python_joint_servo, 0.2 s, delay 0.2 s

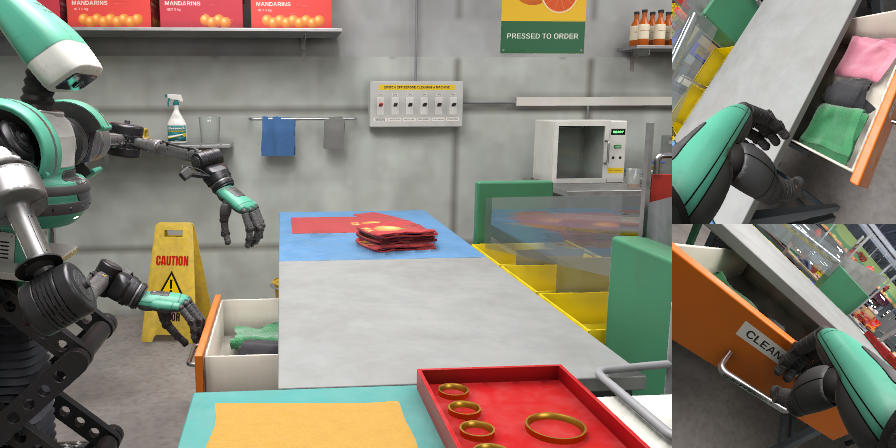R joints 38 33 -96 122 -32 -90 93, 339 -11 738, 37 0 -93, 93 5 37, 12, tips 15 33 124, 21 60 125, 4 59 125, -13 61 121, -28 63 110. L joints 82 83 -84 129 74 -47 15, 434 220 905, 0 -1 -100, -82 58 0, 50, tips 15 -14 124, 21 -80 125, 4 -79 125, -12 -80 121, -28 -82 109. Torso joints 236. Base. Camera 547 -1490 1240, 7 98 -17, 100 -7 0
right.servo_j([0.672, 0.579, -1.680, 2.127, -0.552, -1.570, 1.624])
right.gripper.move(0.012)
right.move_thumb(0.015, 0.033, 0.124)
right.move_index(0.021, 0.060, 0.125)
right.move_middle(0.004, 0.059, 0.125)
right.move_ring(-0.013, 0.061, 0.121)
right.move_little(-0.028, 0.063, 0.110)
left.servo_j([1.433, 1.456, -1.466, 2.253, 1.293, -0.826, 0.254])
left.gripper.move(0.050)
left.move_thumb(0.015, -0.014, 0.124)
left.move_index(0.021, -0.080, 0.125)
left.move_middle(0.004, -0.079, 0.125)
left.move_ring(-0.012, -0.080, 0.121)
left.move_little(-0.028, -0.082, 0.109)
torso.move(0.236)
base.move(0.000, 0.000, 0.000)

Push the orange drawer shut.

right.servo_j([0.729, 0.535, -1.632, 1.962, -0.590, -1.481, 1.677])
right.gripper.move(0.013)
right.move_thumb(0.015, 0.033, 0.125)
right.move_index(0.021, 0.061, 0.125)
right.move_middle(0.004, 0.062, 0.125)
right.move_ring(-0.013, 0.062, 0.121)
left.servo_j([1.433, 1.455, -1.467, 2.252, 1.293, -0.825, 0.254])
left.move_middle(0.004, -0.080, 0.125)
left.move_little(-0.027, -0.081, 0.109)
